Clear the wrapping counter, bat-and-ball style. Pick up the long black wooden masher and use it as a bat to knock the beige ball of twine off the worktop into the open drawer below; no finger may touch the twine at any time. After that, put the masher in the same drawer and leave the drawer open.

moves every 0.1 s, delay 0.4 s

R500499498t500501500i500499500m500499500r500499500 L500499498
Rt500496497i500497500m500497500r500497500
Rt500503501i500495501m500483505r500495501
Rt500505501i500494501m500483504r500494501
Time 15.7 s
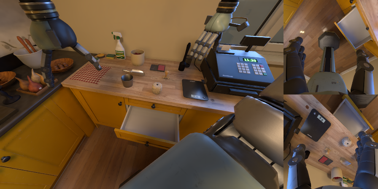C546 R578550369501600500415501447126t500425645i523574647m500574647r477574647e586483294 L443548323500600500585501553126t500576645i523426647m500426647r477426647e431479244

Rt500507502i500493501m500483504r500493501 L499500498
Ri500494501m500483503r500494501
Rt500506501i500494500m500483501r500494500
Rt500506501i500494500m500483501r500494500
Rt500506501i500494500m500483500r500494500
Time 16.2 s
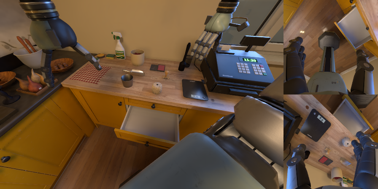C546 R578550369500600500415500447113t500427645i523568648m500558651r477568648e586483294 L443548323500600500585501553126t500576645i523426647m500426647r477426647e431479244

Rt500507501i500494500m500483499r500494500
Rt500507501i500494500m500483498r500494500
Rt500507500i500494499m500484497r500494499
Rt500507500i500495499m500484496r500495499
Rt500508499i500495499m500484495r500495499
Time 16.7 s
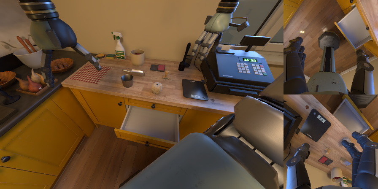C546 R578550369501600500415500447080t500436647i523558648m500534653r477558648e586483294 L443549323500600500585501553126t500576645i523426647m500426647r477426647e431479244

Rt500509499i500496499m500485494r500496499
Rt500510498m500485493
R499498497t500510498m500486493
Rm500486492
R499498497m500487491
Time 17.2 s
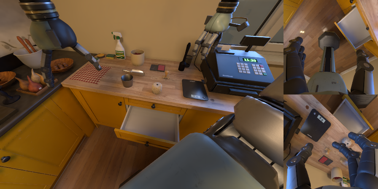C546 R578550369501600500415500447045t500446647i523549647m500509647r477549647e586483294 L443549323500600500585501553126t500576645i523426647m500426647r477426647e431479244

Rm500490492
Rm500494494
R500499499501501500500m500496495
R501501503503505499500m500497495e501501500
R501503509505511499500m500497495
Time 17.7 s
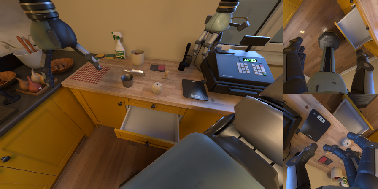C546 R578550369501600500415501447013t500457645i523547646m500487635r477547646e586482294 L443549323500600500585501553126t500576645i523426647m500426647r477426647e431479244

R501505516510520499500m500498495e514508500
R502507523515529499500m500498495e523513499
R503509526518534502500m500498495e529519501
R503509527519535506500m500499495e530523502
R503510528520535510500m500499495
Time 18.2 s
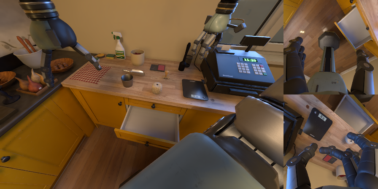C546 R578550371502600504411503455007t500457645i523547646m500482628r477547646e588483293 L443548323500600500585501553126t500576645i523426647m500426647r477426647e432479244

R503510528521536513500m500499495
R503511528521536516500m500499495
R503512528520536520500m500499495
R503513528520535523500m500499495
R504514528520534525500m500499495
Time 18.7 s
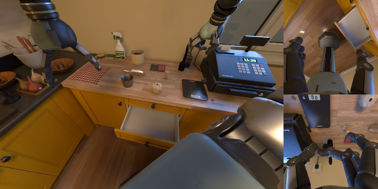C546 R580557389506593537403497522004t500457645i523547646m500479619r477547646e602494293 L443549323500600500585501553126t500576645i523426647m500426647r477426647e431479244

R504515528521534529500m500500495
R503515528521534531500m500500495
R502516528520533533500m500500495
R502518529521532535500m500500495
R502519530522531537500m500500495
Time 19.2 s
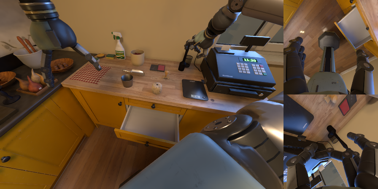C546 R582563404505578563440452564002t500457645i523547646m500477612r477547646e617514297 L443549323500600500585501553126t500576645i523426647m500426647r477426647e431479244

R503519529523529538500m500500495
R504520529524527539500m500501495
R504521530525526540500m500501495
R504521530526523540500
R503521529527520539500
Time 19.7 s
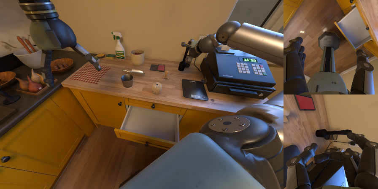C546 R583573423510549587532416544002t500457645i523547646m500477603r477547646e623534301 L443549323500600500585501553126t500576645i523426647m500426647r477426647e431479244

R503520528528517537500
R504519525527515533500
R505515518522511525500
R504510512516507517500
R503503505509503508500
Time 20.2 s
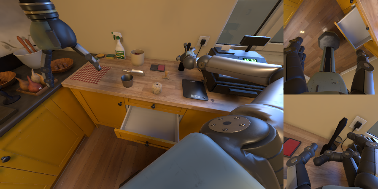C546 R585585440525517595590459483003t500457645i523547646m500478597r477547646e620549311 L443549323500600500585501553126t500576645i523426647m500426647r477426647e431479244

hold
hold
hold
hold
hold
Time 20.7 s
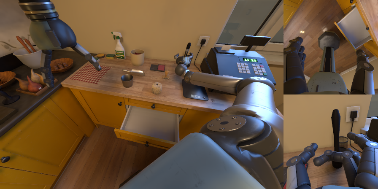C546 R586591448536501593593500464003t500457645i523547646m500478597r477547646e612568321 L443549322500600500585501553126t500576645i523426647m500426647r477426647e431479243

hold
R499498499
hold
R500498499
hold
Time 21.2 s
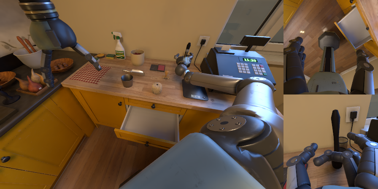C546 R586591448536500593593500464003t500457645i523547646m500478597r477547646e612568321 L443549322500600500585501553126t500576645i523426647m500426647r477426647e431479243

hold
R503500505
R507503512
R510505518e490518506
R513505523e487524506
R512504522e485523508
R510501520501501500500e483520507
R508499518e482518508
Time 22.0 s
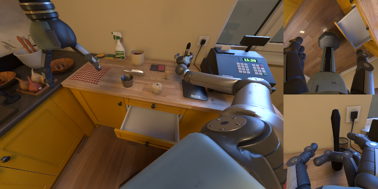C546 R587591451536500593593500464003t500457645i523547646m500478597r477547646e610570323 L443549323500600500585501553126t500576645i523426647m500426647r477426647e431479244

R507498516e482518508
R506498513e484514507
R504498509e487510505
R502497503e492506503
hold
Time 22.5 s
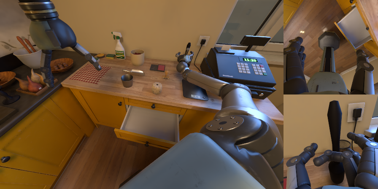C546 R594594464537500593593500463003t500457645i523547646m500478597r477547646e603580326 L443548322499600500585501553126t500576645i523426647m500426647r477426647e431479243

R500498498
hold
Rt500510500i500490500r500490500
Rt500517501i500488501r500488501
Rt500524496i500484499r500484499
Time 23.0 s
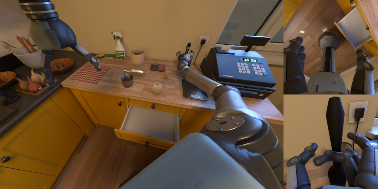C546 R596594468537500593593500463003t500457645i523547646m500478597r477547646e598585328 L443549322499600500585501553126t500576645i523426647m500426647r477426647e431479243

Rt500529490i500484498r500484498
Rt500528488i500485497r500485497
Rt500526485i500485496r500485496
Rt500522485i500485496r500485496
Rt500521483i500486495r500486495
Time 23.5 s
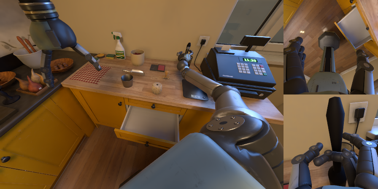C546 R596594468537500593593500463000t500471645i523536647m500478597r477536647e598585328 L443549322500600500585501553126t500576645i523426647m500426647r477426647e431479243

Rt500521480i500486495m500500502r500486495
Rm500500504r500486495
Ri500486495m500500505
Rt500519482
hold
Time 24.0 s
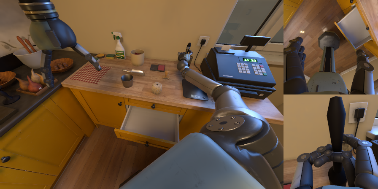C546 R596594469537500593593500463000t500496634i523522644m500478595r477523644e598585328 L443549322500600500585501553126t500576645i523426647m500426647r477426647e431479243

hold
hold
hold
R501498497
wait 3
R499493497
R497488494500499500500
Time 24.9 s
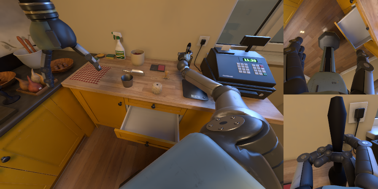C546 R596594468537500593593500463000t500497633i523523644m500478595r477523644e598584328 L443549322500600500585501553126t500576645i523426647m500426647r477426647e431479243

R495480485500497500500e514498490
R493477477500494500500e522496483
R492479474500493500500
R491486475500492500500
R491491476500491500500
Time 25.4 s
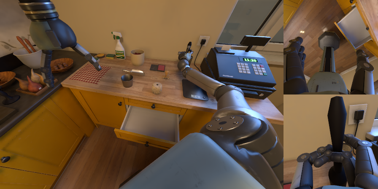C546 R596592467536500593593500464000t500497633i523523644m500478595r477523644e600583327 L443549322500600500585501553126t500576645i523426647m500426647r477426647e431479243

R491493478500492500500e519464488
R492495482500493500500e513477489
R493496486500495500500e508492490
R494498488500496500500e506502490
R496497487500496500500e506509490
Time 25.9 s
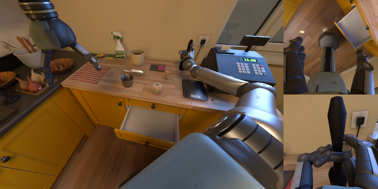C546 R591584455522500598598500478000t500497633i523523644m500478595r477523644e614572317 L443548322500600500585501553126t500576645i523426647m500426647r477426647e431479243

R498497487500497500500e506511487
R497495487501497500500e505512487
R496495488501496500500
R496496488500496500500
R496497488500496500500
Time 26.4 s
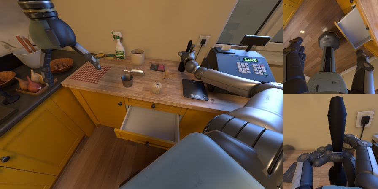C546 R587583449514501599599500486000t500497633i523523644m500478595r477523644e619567312 L443548322500600500585501553126t500576645i523426647m500426647r477426647e431479243

R495498485500495500500
R488497472500490500500e503533471
R482498458501485500500e505537458
R477498452501482500500e506525457
R472499454500481499500e506512464
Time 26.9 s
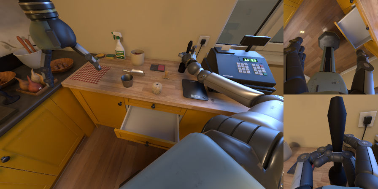C546 R585583443507501600600500493000t500497633i523523644m500478595r477523644e621576304 L443548323500600500585501553126t500576645i523426647m500426647r477426647e431479243

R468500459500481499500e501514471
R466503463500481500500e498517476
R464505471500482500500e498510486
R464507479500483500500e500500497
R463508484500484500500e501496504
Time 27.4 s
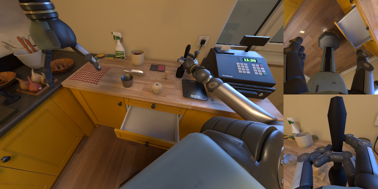C546 R574583424481500598598500519000t500497633i523523644m500478595r477523644e624590285 L443548323499600500585501553126t500576645i523426647m500426647r477426647e431479244

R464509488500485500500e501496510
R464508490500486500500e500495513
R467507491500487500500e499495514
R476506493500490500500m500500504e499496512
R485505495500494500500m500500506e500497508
